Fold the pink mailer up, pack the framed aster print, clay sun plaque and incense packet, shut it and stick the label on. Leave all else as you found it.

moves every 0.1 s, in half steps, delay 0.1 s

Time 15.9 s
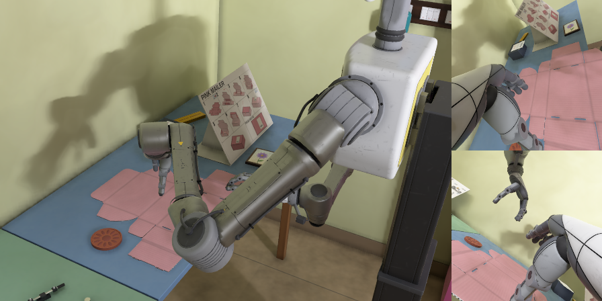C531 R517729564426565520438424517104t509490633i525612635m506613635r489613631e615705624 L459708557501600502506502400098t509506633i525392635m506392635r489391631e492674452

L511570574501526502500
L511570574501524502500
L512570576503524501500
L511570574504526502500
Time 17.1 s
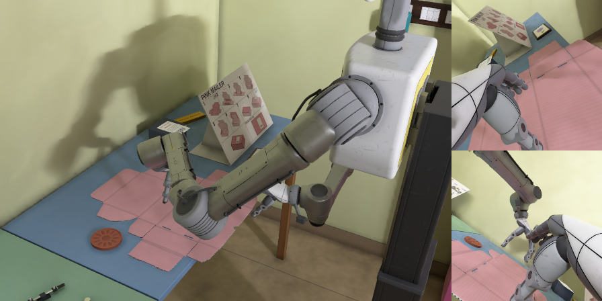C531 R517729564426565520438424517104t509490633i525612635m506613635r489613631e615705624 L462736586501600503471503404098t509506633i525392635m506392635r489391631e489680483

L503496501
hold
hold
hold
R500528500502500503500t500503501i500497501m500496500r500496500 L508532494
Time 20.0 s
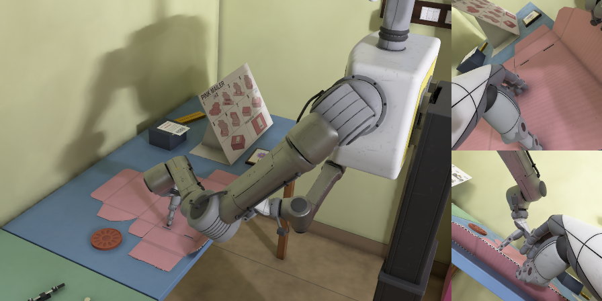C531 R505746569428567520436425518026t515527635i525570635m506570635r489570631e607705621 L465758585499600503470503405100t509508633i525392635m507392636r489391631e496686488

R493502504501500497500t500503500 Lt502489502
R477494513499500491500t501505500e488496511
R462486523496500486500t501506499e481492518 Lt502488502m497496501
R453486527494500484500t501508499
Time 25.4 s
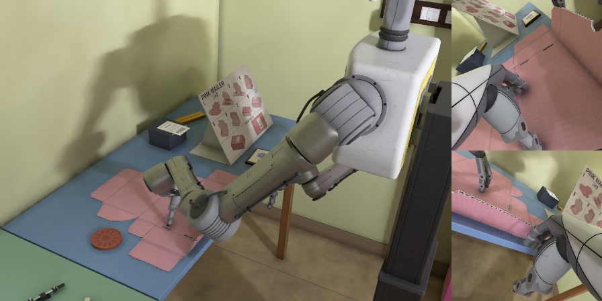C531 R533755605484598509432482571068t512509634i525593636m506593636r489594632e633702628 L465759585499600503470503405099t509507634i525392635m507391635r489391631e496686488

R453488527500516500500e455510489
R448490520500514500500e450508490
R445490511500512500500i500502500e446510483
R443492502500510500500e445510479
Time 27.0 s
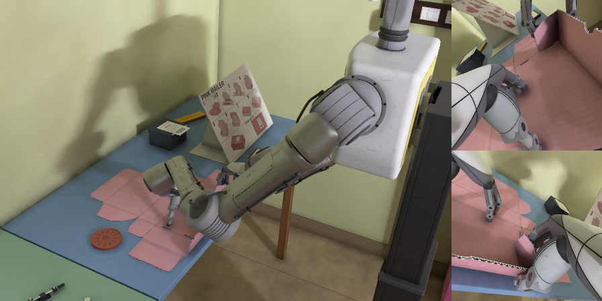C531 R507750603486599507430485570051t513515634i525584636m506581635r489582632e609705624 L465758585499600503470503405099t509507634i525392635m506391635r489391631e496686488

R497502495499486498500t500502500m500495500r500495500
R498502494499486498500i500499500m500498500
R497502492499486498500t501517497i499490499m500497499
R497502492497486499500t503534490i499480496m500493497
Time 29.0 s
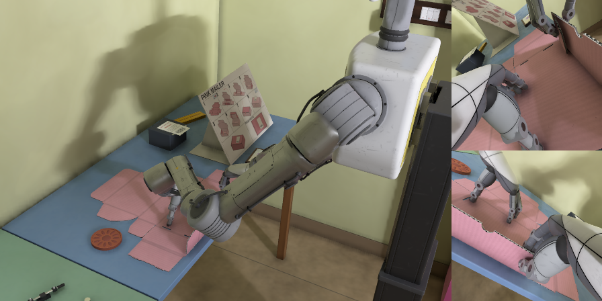C531 R508750598484599503413485548003t518543631i524563634m506562633r489563632e611701633 L465759585499600503470503405100t509508633i525392635m506392635r489391631e496686488

Rt500502499i499501500m500501500
R492504498t500502499i500501500r500501500 Lm498499502
Ri500501500m500501500 L501536494
R492502503t500501499i500501500m500502500r500502500
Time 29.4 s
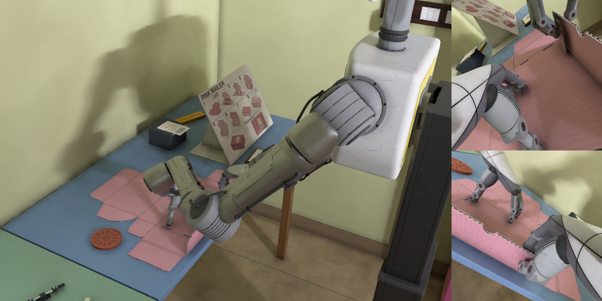C531 R508750597485599503413485547006t517541632i524564634m506562633r489563632e611701633 L465759585499600503470502405099t509507634i525392635m506391635r489391631e496686488

Rt500500499i500503500m500503500r500503500
R494500502t499494500i500508501m500507501r500507500
R494492502t498491501i500510501m500507502r500509500
R495458503t498489502i500510501m500506502e492492513 Lm498499502
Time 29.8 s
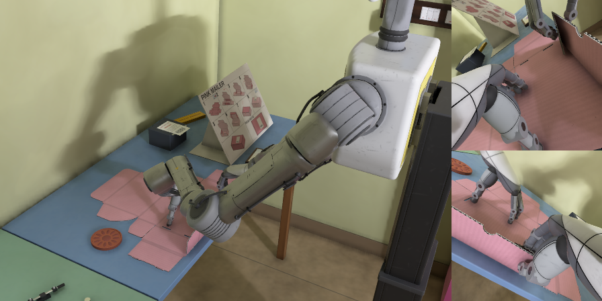C531 R507750598485599503413485547014t517538632i524569634m506566633r489567632e610701633 L465759585499600503470502405099t509507634i525392635m507391635r489391631e496686488

R497426507499502498500t498490502i501507501m500504501r500505500e486488522
R493420519495508496500t498490502i501505501m500506501r500506500e479488519
R487432535492514491500t498489500i501505500m500509500r500508500
R482458553488520486500t499492500i500507500m500511500r500510500
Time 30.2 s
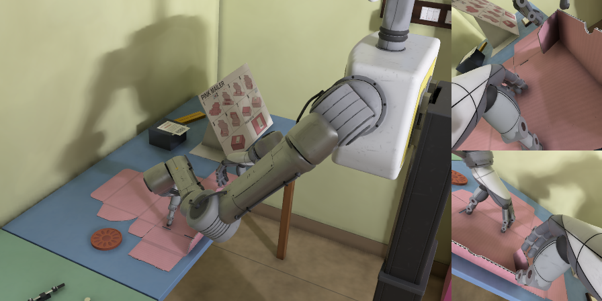C531 R507737599485599501414487550037t514523634i525580636m506574635r489576632e608699636 L465759585499600503470503405099t509507634i525392635m507391635r489391631e496686488

R481480561484526484500t499496499i500505500 Lm498500502
R480492564484528484500t500500499i500502500
R480496567486528486500t500501500
R477498563486528486500e469488508
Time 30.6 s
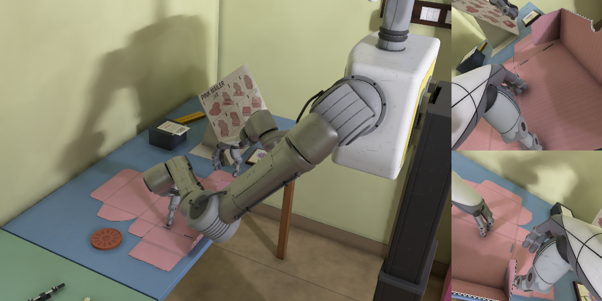C531 R504731611495600492424502565053t513516634i525586636m506585635r489585632e603697638 L465759585499600503470503405099t509507634i525392635m507391635r489391631e496686488

R477502559484528484500
R475508555484528484500
R470514549486528486500
R468520543487528484500
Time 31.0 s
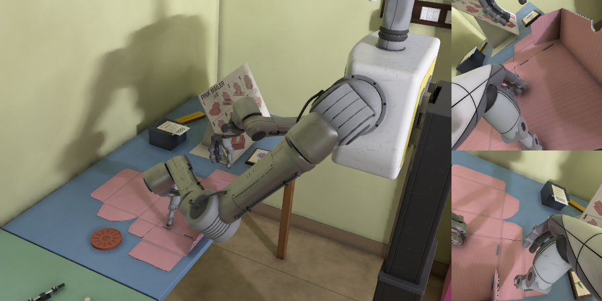C531 R499731623504598480440519578052t513517634i525585635m506585635r489585632e596695639 L465759585499600503470503405099t509507634i525392635m507391635r489391631e496686488

R468522538487526484500 Lm497500502
R465524538486526486500
R464526536486528486500
R466526535486528486500
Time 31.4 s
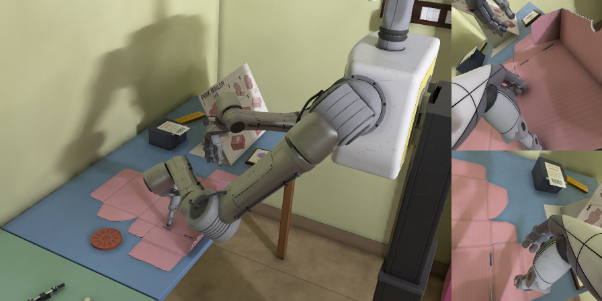C531 R494735630509595469458532585052t513517634i525585635m506585635r489585632e585693636 L465759585499600503470503405099t509507634i525392635m507391635r489391631e496686488

R467526537487528487500
R467526537487528487500 Lt502484502
R466526535486528486500
R466526535486526486500
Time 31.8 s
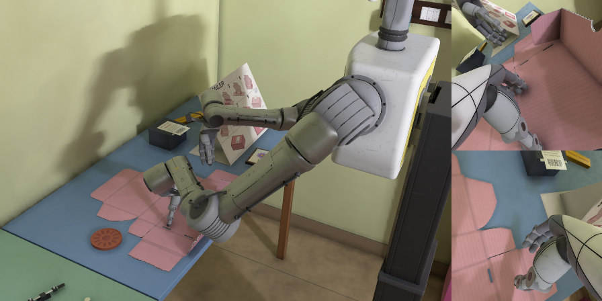C531 R486741638511588454483547586052t513517634i525585635m506585635r489585632e573689633 L465759585499600503470503405099t509507634i525392635m507391635r489391631e496686488

R471524532488524489500
R483514518496514493500 Lt502484503
R494504506
Lt502483503
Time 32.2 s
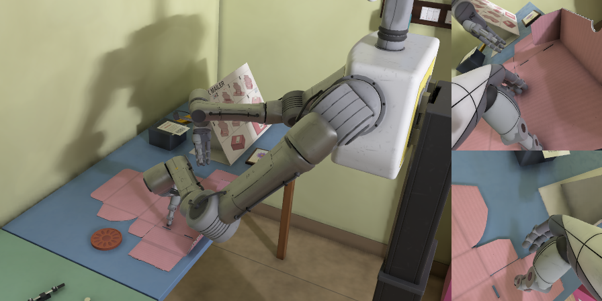C531 R480745644511582444501556583052t513517634i525585635m506585635r489585632e561682632 L465759585499600503470503405100t509508633i525392635m507391635r489391631e496686488

R498500501500500500500
hold
hold
R496516498
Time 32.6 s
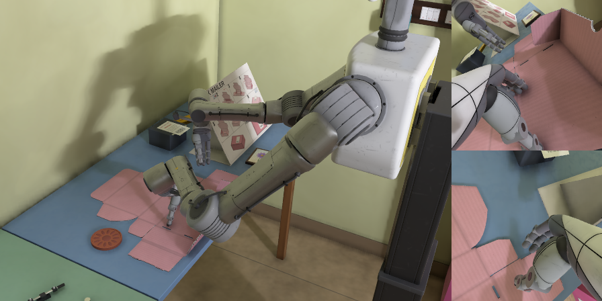C531 R480745644511582444502556583052t513517634i525585635m506585635r489585632e561682632 L465759585499600503470503405100t509507633i525392635m507391635r489391631e496686488

R497530495
R497532495
R498526497
R499522498
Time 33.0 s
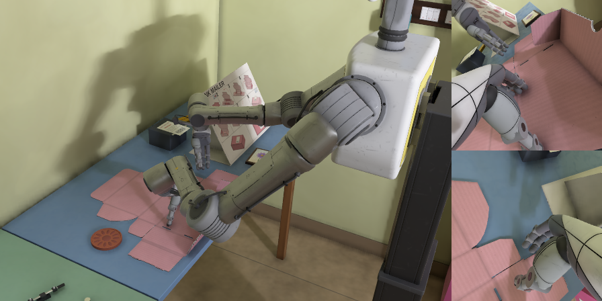C531 R480749643511582444502556583052t513517634i525585635m506585635r489585632e560682630 L465759585499600503470503405100t509507633i525392635m507391635r489391631e496686488

R497520499
R497520499
R497518499 Lt503483503
R494512494
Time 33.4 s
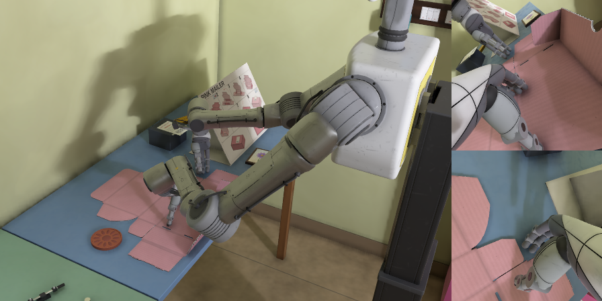C531 R480753642511582444502556583052t513517634i525585635m506585635r489585632e559682629 L465759585499600503470503405100t509507633i525392635m507391635r489391631e496686488

R492506488
R492504484e496500498
R491502487
R493496490
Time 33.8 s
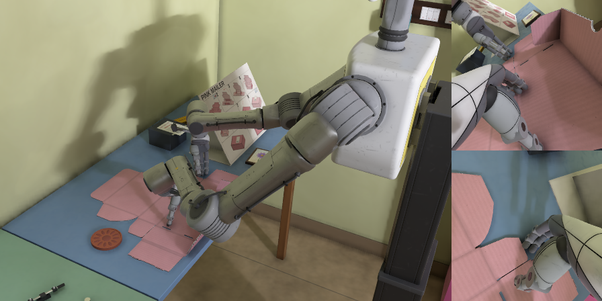C531 R479754640510583445502555583052t513517634i524585635m506585635r489585632e558682628 L465759585499600503470503405099t509507634i525392635m506391635r489391631e496686488

R494488492
R494480492 Lt503482503
R493474493498500501500i501495500
R491472489i501493500
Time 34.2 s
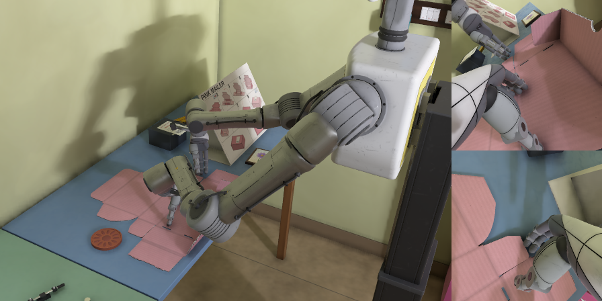C531 R478752639511583445503555583055t513517634i524591635m506585635r489585632e559682628 L465759585499600503470503405100t509508633i525392635m506392635r489391631e496686488

R491472487i502491500
R488472482i502490500
R486474478i502489499e496490508
R483476475i502488499e494486513
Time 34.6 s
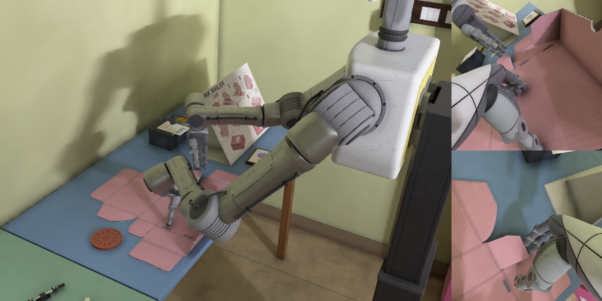C531 R478745638510583445503555584055t513517634i524591636m506585635r489585632e559682628 L465759585499600503470503405100t509508633i525392635m506392635r489391631e496686488

R483480471i502487499e492490506 Lm497499501
R482484466
R480492463496496501500t500501500i501496500m500499500r500499500
R484502462495492503500t500502500i499501501
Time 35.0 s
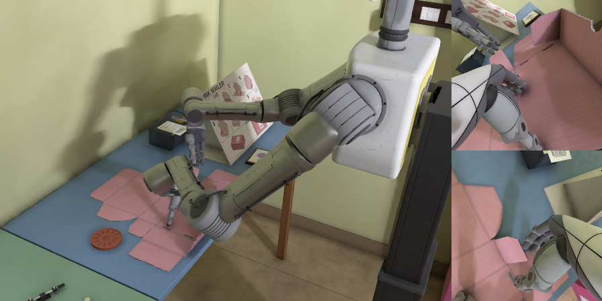C531 R475739633509584446503554584049t513517634i526580634m506585635r489585632e557680630 L465759585499600503470503405100t509508633i525392635m506392635r489391631e496686488

R488510465496490508500r500498500e507508500
R493518468495486511500t500501500r500497500e517512503
R496524472496484512500t500508499i500502501m500498500r500495500e519516499
R495526474499484510500t502521496i500497500m500494499
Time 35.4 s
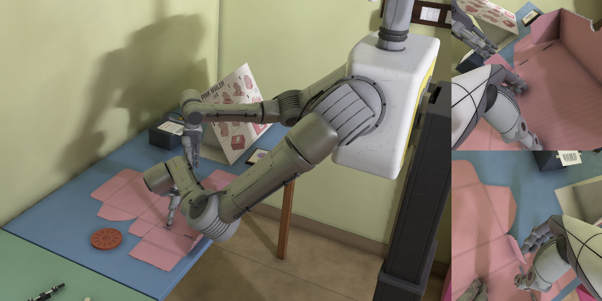C531 R471738626508584446493555583043t513518634i524571633m506584635r489583632e558681629 L465759585499600502470502405099t509507634i525392635m506391635r489391631e496686488

R493528478500484507500t502527494i499495500m500491499r500495500 Lm498500502
R493526483501486504500t503533489i499490498m500487497
R492520484503486505500t501520493m500490498r500494500
R488518482506484508500t499509498i500493499m500492499 Lm497500503
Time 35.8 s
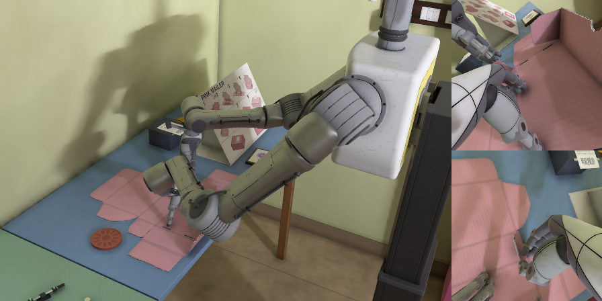C531 R470743622509584447480553582006t518546628i523563632m506574634r489578632e560683628 L465759585499600503470502405099t509507634i525392635m507391635r489391631e496686488

R487524480507480510500t496478508i501511504m500503503
R487532480507476510500t496478507 Lm497501503
R489538481508474509500m500504502 Lt502483503
R491540482509478506500i501506501
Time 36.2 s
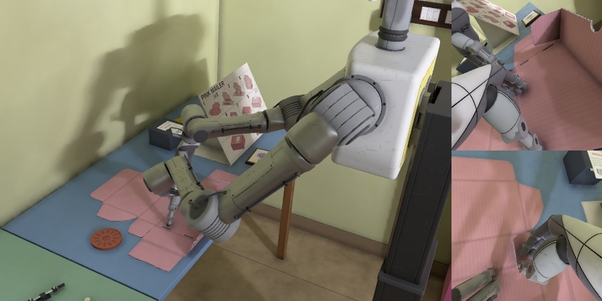C531 R468747617511588453464548580018t516536633i524569635m506572635r489573632e560684626 L465758585499600503470503405099t509507634i525392635m507391636r489391631e496686488

R490538485506482506500 Lm497501501
R494524492503490505500
R497510499501496502500i500502500 Lt502484502
hold
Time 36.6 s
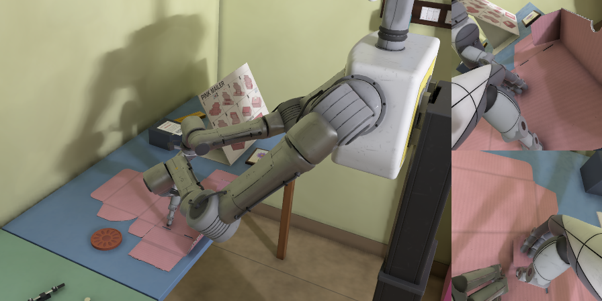C531 R466754614513590459452542577027t515529634i525573635m506572635r489573632e560685624 L465758585499600503470503405099t509507634i525392635m506391635r489391631e496686488

hold
hold
R500466500 L501518494t502485503i500498500m497499502r500499500
R500430500500500500500 L501498494t502484503i500499500m497500502r500501500
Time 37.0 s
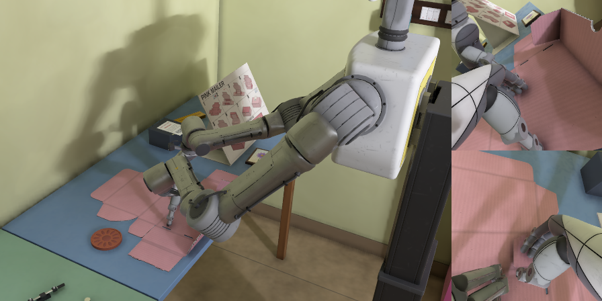C531 R466754614514590459451542576028t515529634i525574635m506572635r489573632e560685624 L465758585499600503470502405099t509507633i525392635m506391635r489391631e496686488

R504418499501492502500i500500501e509488535 L503462498i500501500r500501500
R512426497504482502500t500497500i500501500m500503500r500502500 L506424501t501494501m500498500
R518444495506472506500t499494500i500504500m500506500r500506500 L508402497t499502500i500504501m502499499
R520464494507466507500t499491500i500507499m500509500r500509500 L509404489502494499500t499510498i500502500m502499499r500502500
